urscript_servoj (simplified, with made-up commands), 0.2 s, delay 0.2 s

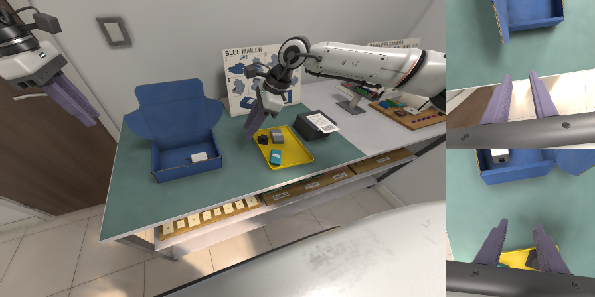R joints 100 56 -97 99 -78 74 -29, 502 -227 966, 12 27 -96, 94 -33 2, 45. L joints 108 31 -96 57 -71 98 -62, 582 230 1069, -1 -14 -99, -100 0 1, 30. Torso joints 358. Base. Head -17 49. Camera 145 -23 1325, 63 -20 -75, -30 -95 0
right: servoj([1.7398, 0.9752, -1.6977, 1.7321, -1.3553, 1.2954, -0.5006])
right: rq_move(166)
left: servoj([1.8789, 0.5369, -1.6731, 1.0034, -1.2437, 1.7054, -1.0776])
left: rq_move(195)
set_torso([0.358])
set_base([0.000, 0.000, 0.0000])
set_head([-0.3017, 0.8494])

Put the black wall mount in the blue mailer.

right: servoj([1.7365, 1.1499, -1.7425, 1.5890, -1.2578, 1.2225, -0.6666])
left: servoj([1.8858, 0.5347, -1.6848, 1.0005, -1.2352, 1.7030, -1.0801])
set_torso([0.357])
set_head([-0.3000, 0.8492])
